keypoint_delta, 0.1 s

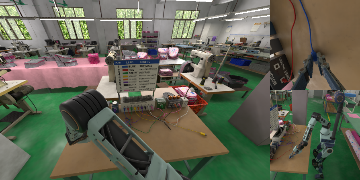R -339 692 434, -6 82 57, 7 57 -82, 14. Base. Head -6 32. Camera 721, 0 53 85, 100 0 0

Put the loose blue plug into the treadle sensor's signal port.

R500507494502495505501492514 B500500500 E500499
